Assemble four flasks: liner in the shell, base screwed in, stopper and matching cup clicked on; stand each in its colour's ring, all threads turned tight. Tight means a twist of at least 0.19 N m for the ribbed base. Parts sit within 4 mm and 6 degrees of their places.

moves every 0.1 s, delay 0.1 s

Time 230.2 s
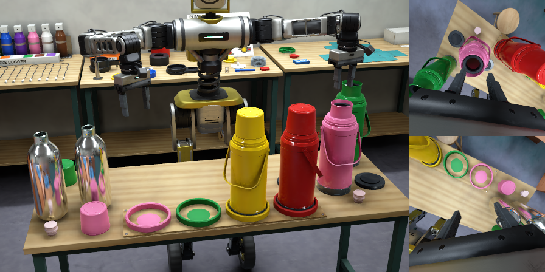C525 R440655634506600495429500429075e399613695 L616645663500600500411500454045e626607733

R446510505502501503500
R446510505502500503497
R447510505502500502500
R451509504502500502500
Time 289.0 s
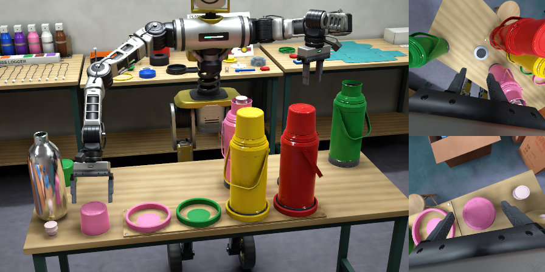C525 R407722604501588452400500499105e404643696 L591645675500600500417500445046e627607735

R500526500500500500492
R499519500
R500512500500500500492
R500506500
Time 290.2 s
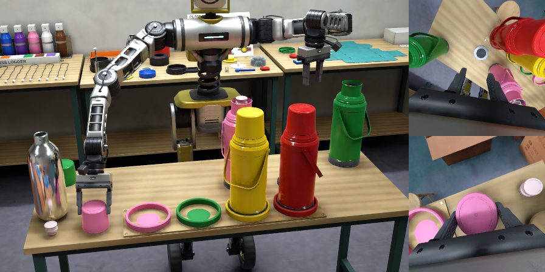C525 R407729604500588452400500499081e410649694 L591645675500600500417500445046e627607735

R521458513e471469511
R529458517500500500492
R534461519
R537464520
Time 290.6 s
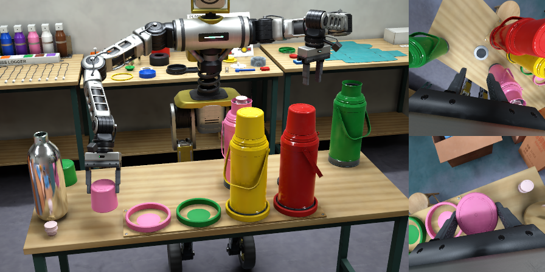C525 R417712610500588452400500499079e398637699 L591645675500600500417500445046e627607735

R538465521
R539467522
R540468522
R540469522
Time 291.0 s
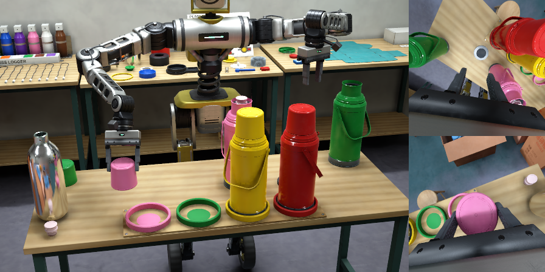C525 R433698619500588452400500499079e393631703 L591645675500600500417500445046e627607735

R540469521
R540470522e505490492
R540469522
R540470522
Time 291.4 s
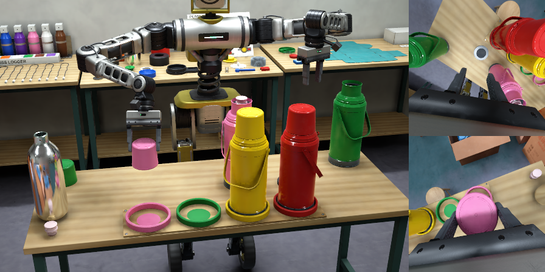C525 R450684629500587451400500499079e394628701 L591645675500600500417500445046e627607735

R540470523
R541470523
R541470522
R540471522
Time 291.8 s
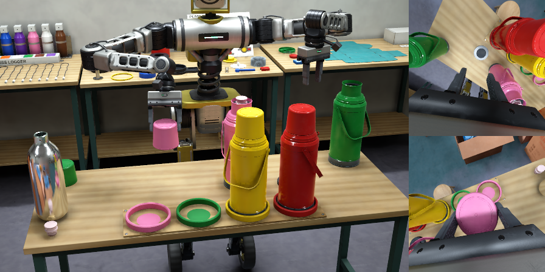C525 R467671638500588452400500499079e400625694 L591645675500600500417500445046e627607735

R540471523e527486479
R541471523e531485478
R541471522e534484480
R541472523e536482482
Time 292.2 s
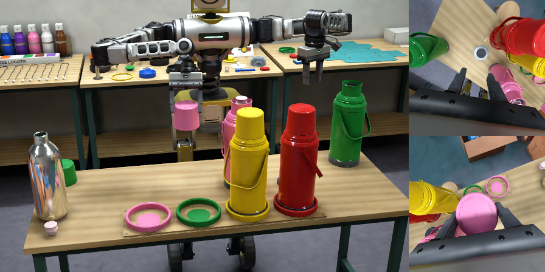C525 R485659648500588452400500499079e412620685 L591645675500600500417500445046e627607735

R541472523e540483484 Le500499500
R542473524e542476487
R543476524e543463493
R544480525e545461498
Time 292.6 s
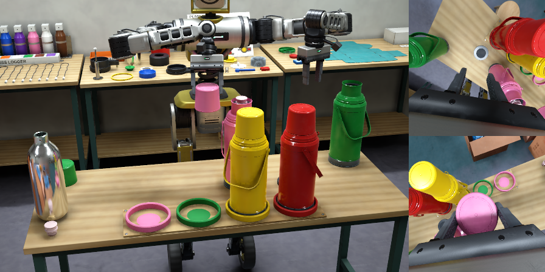C525 R503647658500588452400500499079e429611678 L591645675500600500417500445046e627607735

R545484526e546467501
R545493526e547474504
R544501525e547484505
R535505520e536496503
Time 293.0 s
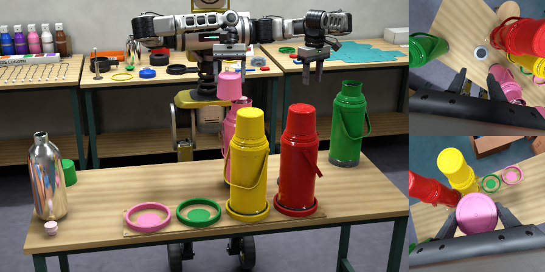C525 R522642669500588452400499499079e449596679 L591645675500600500417500445046e627607735

R524505513
R512503506500500499500
hold
hold
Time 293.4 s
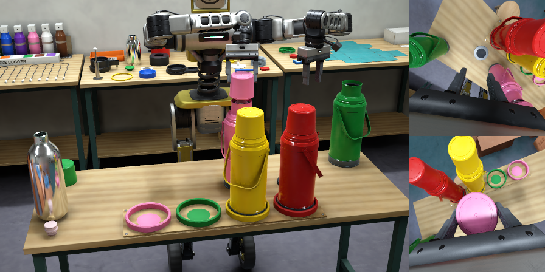C525 R531644674500588452400500500079e461595680 L591645675500600500417500445046e627607735

hold
R499503500
R499508499
R499516499
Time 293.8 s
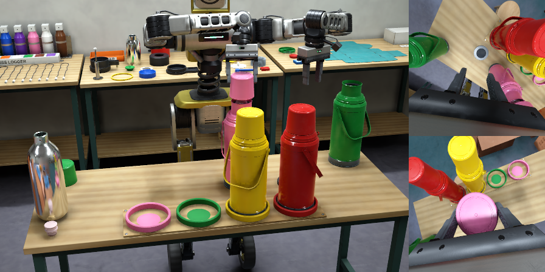C525 R531644674500588452400500499079e461596680 L591645675500600500417500445046e627607735

R500522499
R500524500
R500523501
R500520500
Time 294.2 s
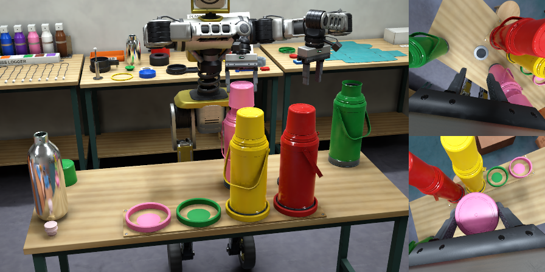C525 R530654674500588452400500499082e462600678 L591645675500600500417500445046e627607735

R500518500500500500492
R500519500
R500520500500500500492
R500518500
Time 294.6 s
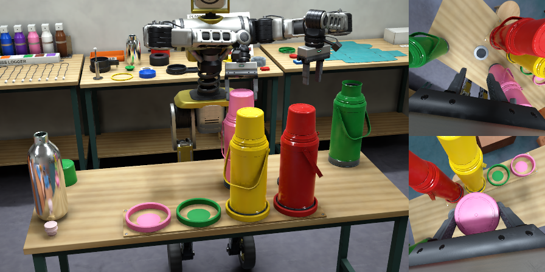C525 R531660674500587451400500499085e462604678 L591645675500600500417500445046e627607735

hold
hold
hold
hold
R496498496
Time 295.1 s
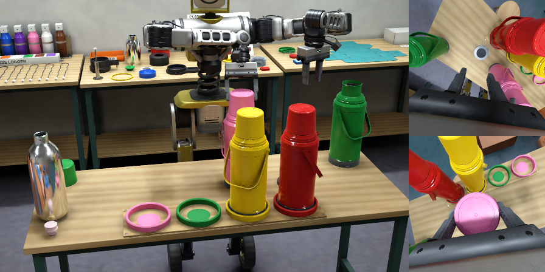C525 R531660674501586450400501499086e463604678 L591645676500600499417500445046e627607736

R491481493
R481469486501500501500
R473468483 L499498501500500500500
R464476477
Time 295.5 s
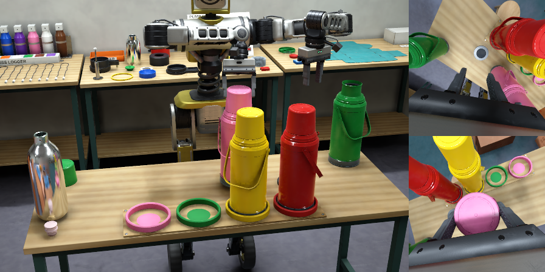C525 R527654671500588453400500499086e457601677 L591645675500600500417500445046e627607735

R459484472
R456491470
R456495471499500500500
R457497471499500500500e455504510
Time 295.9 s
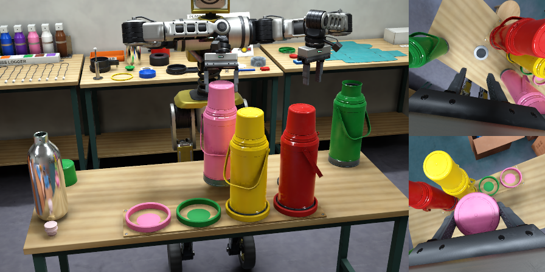C525 R510648660501588452400500499086e438600678 L591645675500600500417500445046e627607735

R458497469e459504512
R459496468e462504514
R459495467
R460491467499500500500
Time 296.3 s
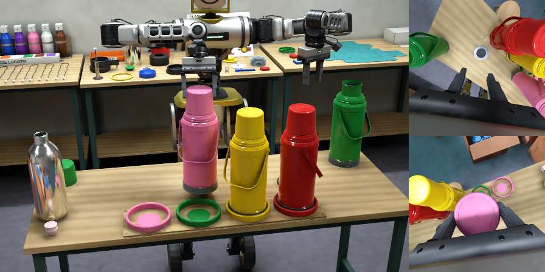C525 R492648646501587451400500498086e420603683 L591645675500600500417500445046e627607735

R460489467
R461487468499501499500 L500500501
R461487468
R461488467499500500500
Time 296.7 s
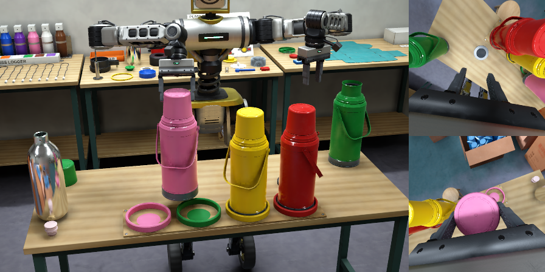C525 R474644632501587451400500499086e409605689 L591645675500600500417500445046e627607735

R461491467498500500500
R463496469e491501507
R467503472
R475510480
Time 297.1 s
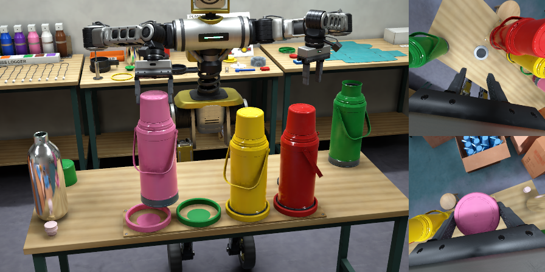C525 R458642618501586450400501499086e404607693 L591645675500600500417500445046e627607735

R485514488
R493512495
R498508498
hold
